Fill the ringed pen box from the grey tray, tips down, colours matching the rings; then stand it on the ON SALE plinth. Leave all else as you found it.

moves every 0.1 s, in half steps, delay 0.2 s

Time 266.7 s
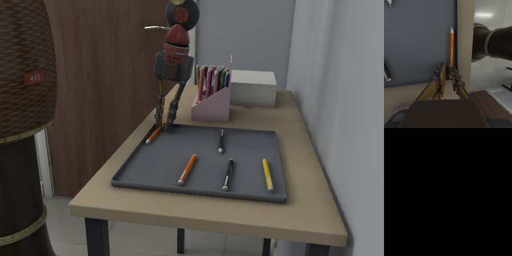C520 R484579481487599502402487516014e456412481

R487482500497500481500
hold
hold
hold
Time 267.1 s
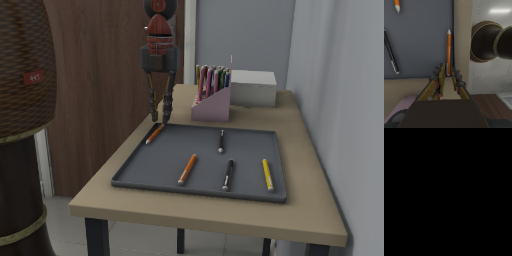C520 R482576481501600500401501516017e452406482

hold
hold
hold
hold
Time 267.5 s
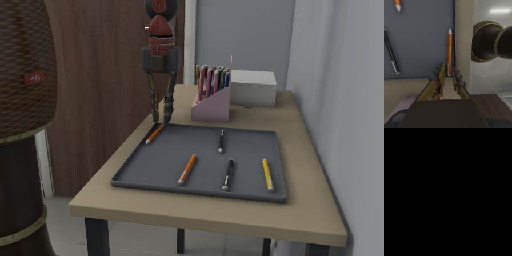C520 R482576481500600500401500516017e452406482

R498500496503504510500
R500502491503506519500
R503504487505508522500
R499506489505508522500
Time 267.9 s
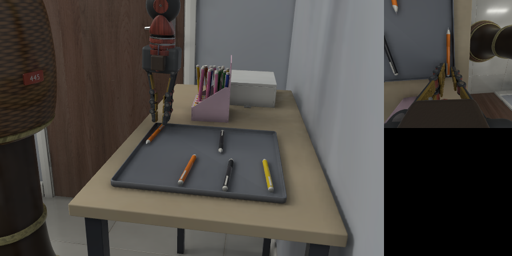C520 R482576480493600501402493519017e453408481

R496512493
R496518497500502504500
R496512500
R500504500
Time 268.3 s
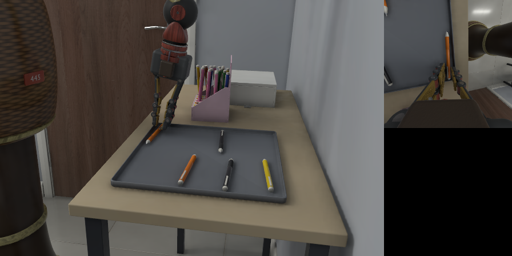C520 R483580479483598504404482522017e457413479

R504500498
R507498496499500498500
R504496498497500490500
R496496500497500481500
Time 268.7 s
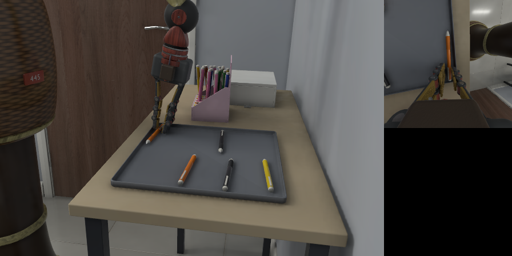C520 R484581479483599504404483522018e458414479

R489502501495500478500
R491504500495500478500
R496502500496498484500
hold
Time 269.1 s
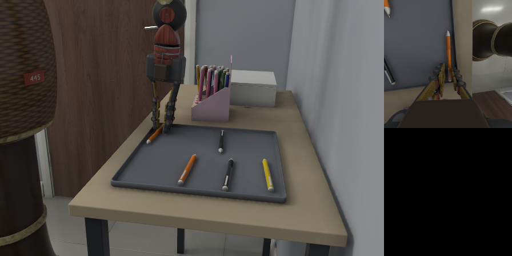C520 R483581479498600501403497523017e455412480

hold
R499498498500500500482
hold
hold
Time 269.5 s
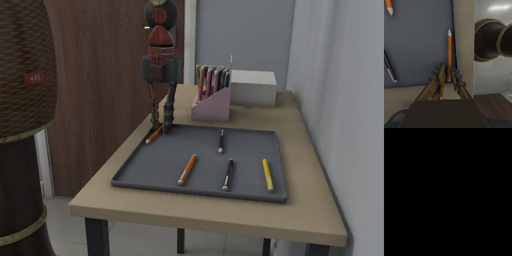C520 R483582479500600500402500522017e454412481

hold
hold
hold
hold
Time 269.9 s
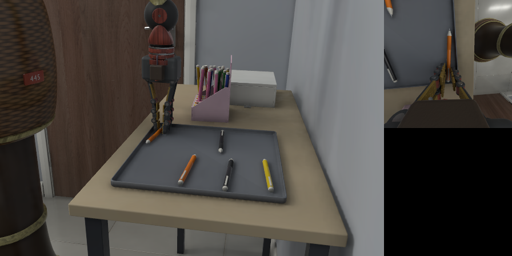C520 R483582479500600500402500522010e454412481

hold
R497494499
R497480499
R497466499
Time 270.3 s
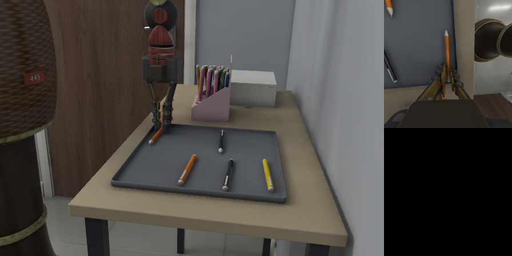C520 R483582479500600500402500522009e454411481

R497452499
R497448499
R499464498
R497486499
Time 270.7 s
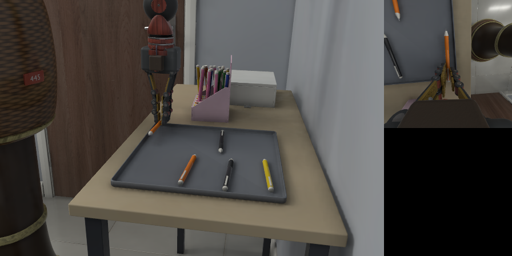C520 R483573479501600500402501522010e450404481

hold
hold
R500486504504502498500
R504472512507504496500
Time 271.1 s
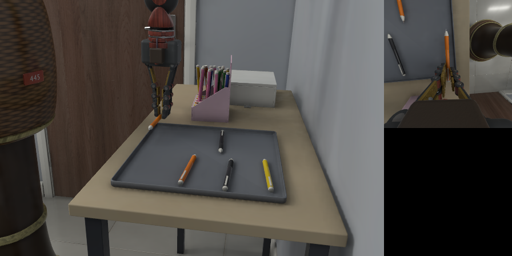C520 R483572479500600500402500522010e450403481

R506464515512506492500
R505464513519508488500
R506466512523510484500
R507466514528512481500
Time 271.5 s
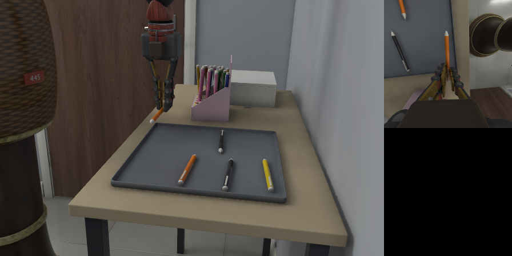C520 R484566482506600507404504526009e444398479

R507464519534514478500
R511460521538516474500
R516458526542518469500e428520474
R519458528543520466500
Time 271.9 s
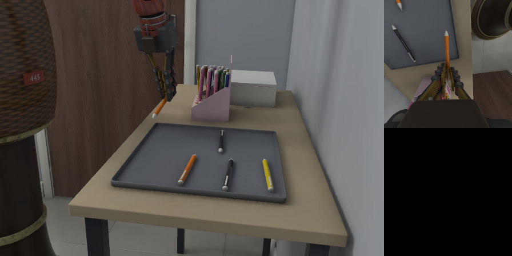C520 R487559485522593528408511537009e424401475

R523460527545520465500
R521460527548520466500
R519464528548522466500
R522468529547522464500
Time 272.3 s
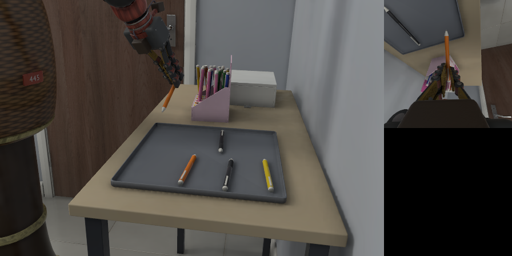C520 R491551492547573550418516554009e413407471

R524472528547522464500
R525476526546522467500
R524480524546522467500
R524484524547522464500
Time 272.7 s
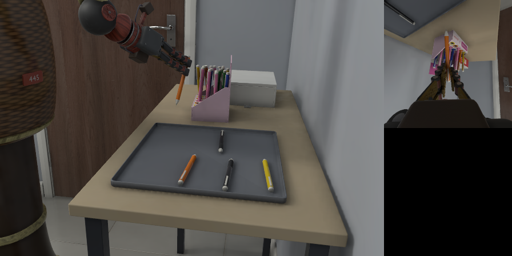C520 R497545498570540559431513572009e418418467

R525490523545520465500
R527494522544520468500
R526502520535516475500
R523512515519510485500
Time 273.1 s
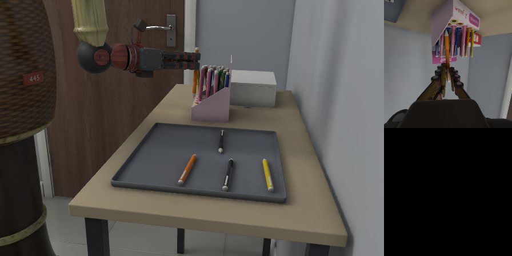C520 R504543502583503555445503583009e429438469

R515512508
R505506502
hold
hold
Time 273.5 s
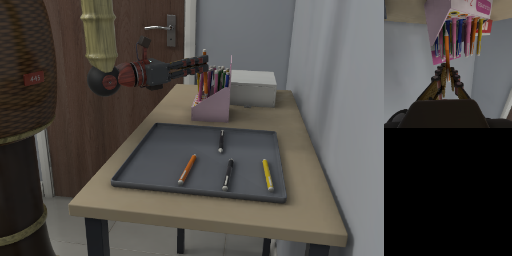C520 R508546505586493551449499586009e432448472

hold
hold
Re577498487
hold
hold
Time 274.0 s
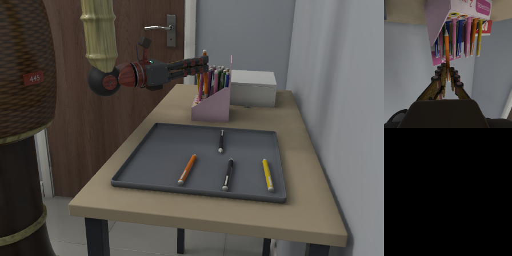C520 R508546505586493551449499586009e432448473

hold
hold
hold
R496496500
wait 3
R500510500501500502500e519508497
R502522499500500504500e531518495
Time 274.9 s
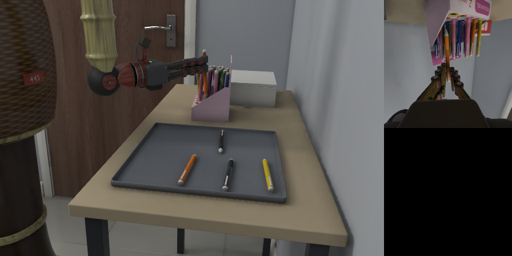C520 R508546505586493551449499586009e432447473

R502528499e536524495
R500528500
R499532503
R500534504497500504500e535532498
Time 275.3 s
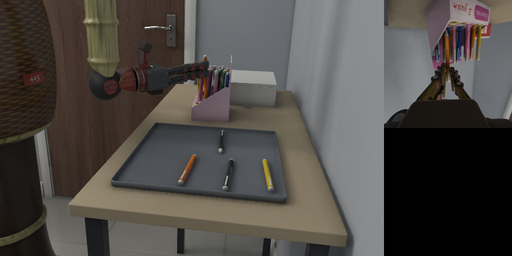C520 R509551505586495551449498586009e438452472

R503532505493500508500e536512499
R507526505490500512500e518496504
R504514503493500508500e506492503
hold
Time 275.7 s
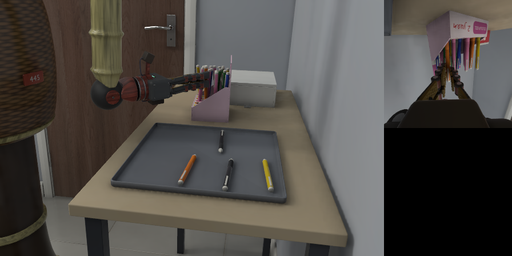C520 R510559506586500551449499586009e443455472

hold
hold
R497496499500500500510
R497496499500500500505
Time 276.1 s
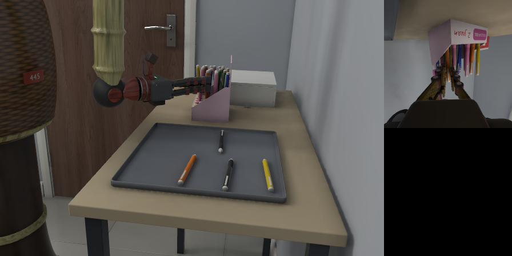C520 R510560506586503551449500586009e443454472

hold
hold
hold
hold
R496496497
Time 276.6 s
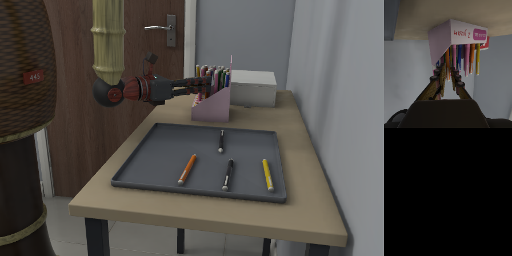C520 R510560506586503551449500586014e443454472

R487496489
R478494475496498502500
R473494457484492513500
R476492440472486519500
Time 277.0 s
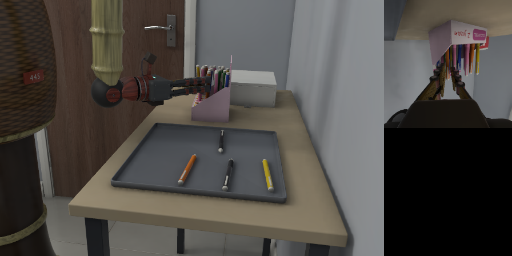C520 R508560504585505552448500586014e442453469

R477492429464480526500
R479496425460478527500
R483498419460478527500
R485500415461480529500
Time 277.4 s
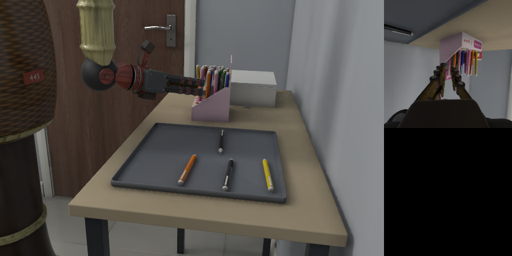C520 R503560490576531557437510577014e437435456

R489502409461480529500
R490502406461480529500
R490504402462480526500
R491506401462480526500
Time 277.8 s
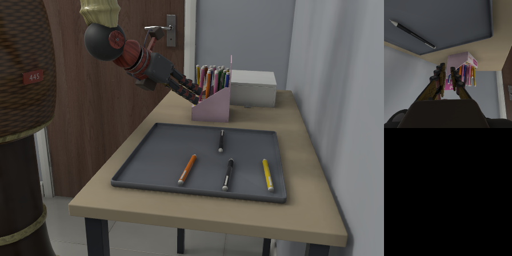C520 R501561472558560554425515564014e434419448

R491508401462482526500
R494508402464482526507
R495510403464482526500
R495512403464482526500
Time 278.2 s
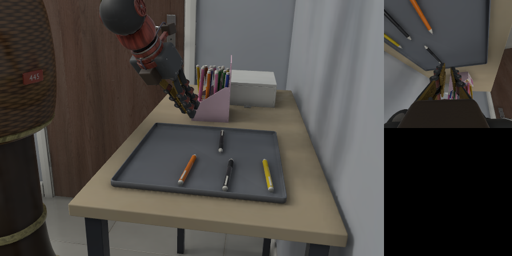C520 R499563451539582542414515549014e436411443

R495514408464484526500
R496516410464484526500
R496516414465484525500
R498516418466484522500
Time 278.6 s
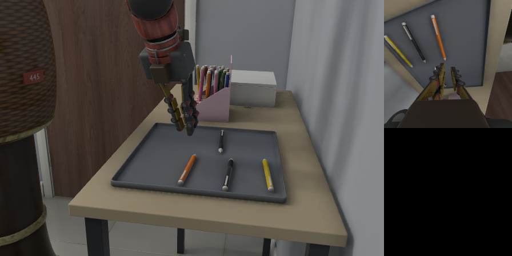C520 R498567431519595524407510534021e443408440

R498518418468484521500
R497520420473486518500
R498516436481492512500
R496512457
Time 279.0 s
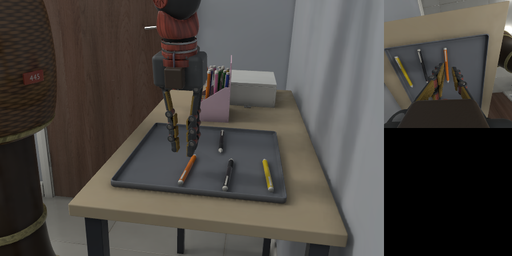C520 R498571414503600505403501523021e449412437

R497504477
R497500490496500500500
hold
hold
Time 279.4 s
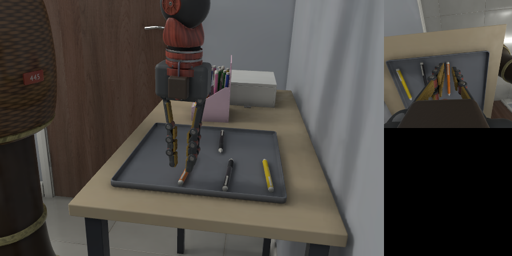C520 R498573407500600501402500522021e450414436

R499496503500500500500
hold
hold
hold
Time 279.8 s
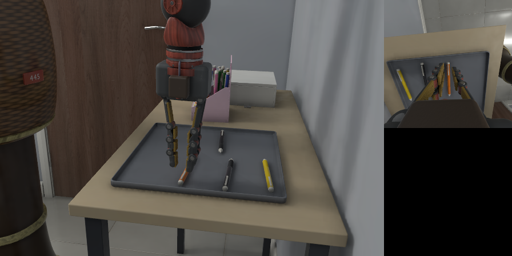C520 R498573408500600500402500521021e450414436

hold
hold
R500498500
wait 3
R496510502
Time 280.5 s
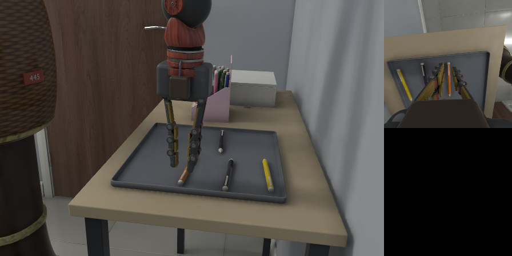C520 R498573408500600500402500521021e450414436

R497524504
R497530504
R498524501
R497518499
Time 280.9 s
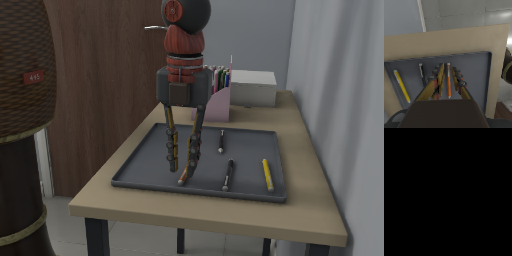C520 R498578408500600500402500521021e452418435

R496514500
hold
hold
R500496500500500500479
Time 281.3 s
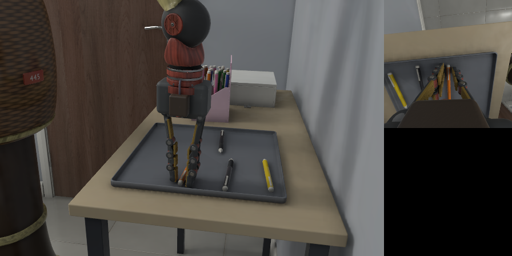C520 R498582408500600500402500521021e452421435

hold
hold
hold
hold
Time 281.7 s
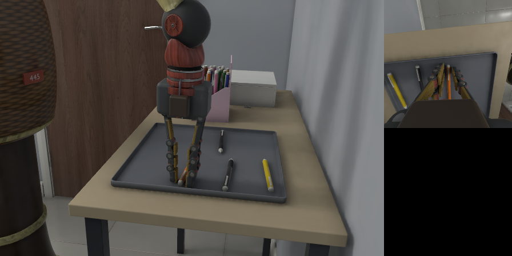C520 R498582408500600500402500521017e452421435

hold
hold
hold
R498494501
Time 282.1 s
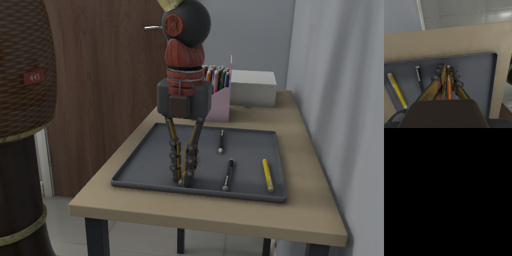C520 R498582408500600500402500521009e452421435

R498480501
R498466501
R497452499
R496448500500500500500
R498462501
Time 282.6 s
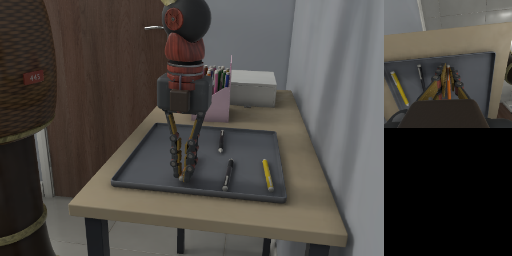C520 R498577408500600500402500521009e451416436

hold
hold
hold
hold
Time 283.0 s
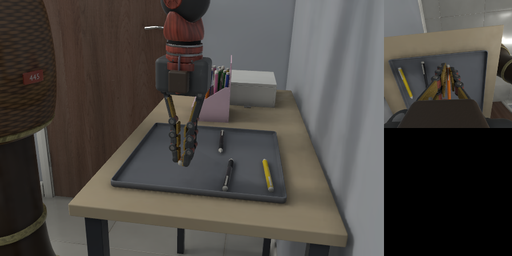C520 R498571408500600500402500521009e450413436

hold
R496490513499498498500
R496482531498492496500
R495472556492482488500
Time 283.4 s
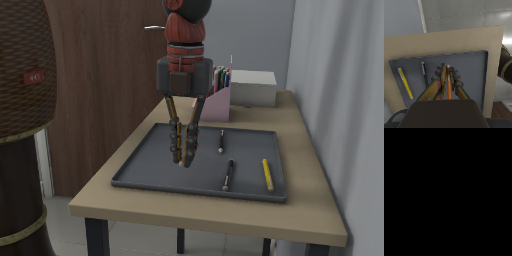C520 R498571408500600500402500521009e450412437

R494466575488472481500
R491466583484464474500
R490468582483460471500
R491472579482460469500
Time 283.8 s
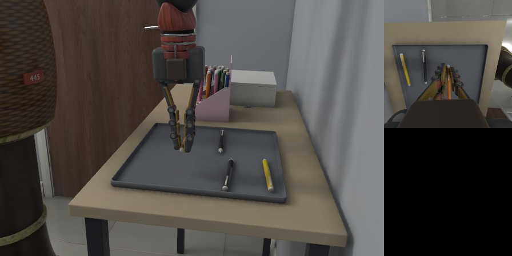C520 R497566421511599494401511505009e446402448

R492474576482462469500e478482552
R492476581480462470500
R493476582478460471500
R495474581480460470500
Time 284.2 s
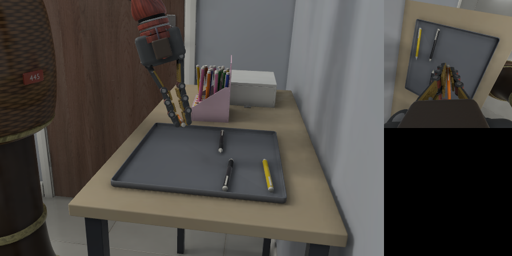C520 R496560438536592486409531474009e441396460

R494476580480462470500
R495478577479462468500
R494480575479460468500
R495480573479458468500
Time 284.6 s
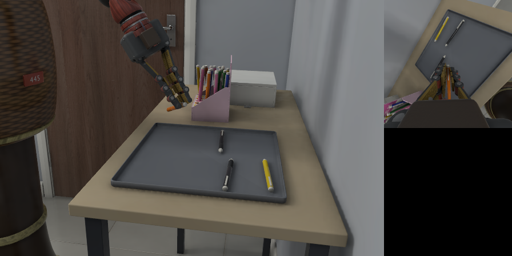C520 R495555456558580485428542444009e440397470

R496482570479458468500
R497482567481458467500
R499484564481458467500
R499484564483458466500
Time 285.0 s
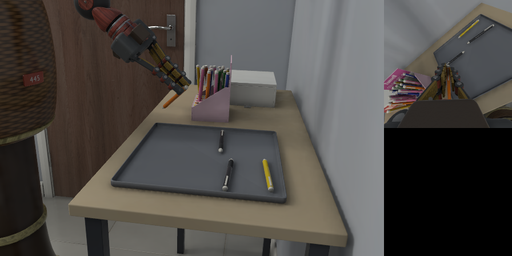C520 R494551471578562494459544420009e440405476

R501484563483460464500
R503484562482460462500
R503486562484462461500
R504486559485464458500
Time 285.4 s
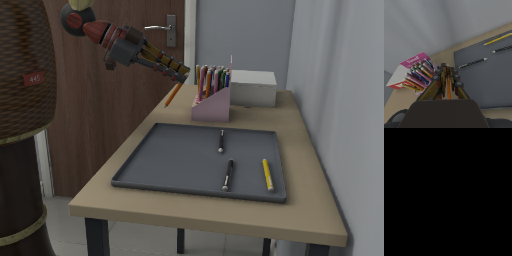C520 R494548485590542511494537407009e442417476

R504486556486464455500
R507486553486466455500
R510488549488468455500
R514486549487468457500
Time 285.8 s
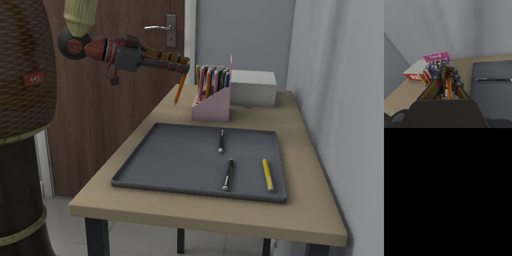C520 R496545498593516532528522407009e444433474

R517486550488470464500
R519488542491478478500
R520494530494486489500
R513498516496492497500
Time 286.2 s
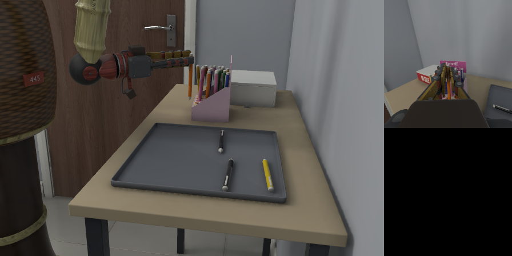C520 R499542509586494551551503414009e446443473

R505500504
hold
hold
hold
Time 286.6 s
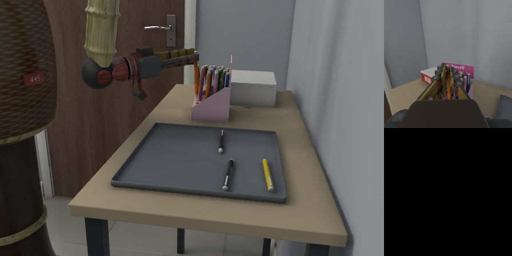C520 R502542512583493555555500416009e447443474

hold
R502502499
R506510499501500502500
R504518500
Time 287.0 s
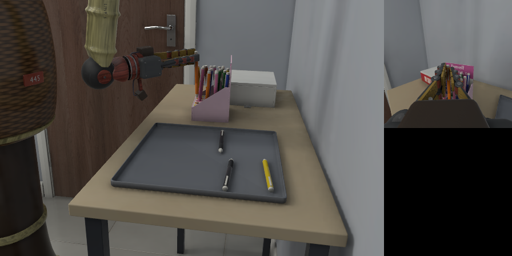C520 R502543512583493555555500416009e447443474

R502524499
R498532501
R501536502497500504500
R503534505493500508500
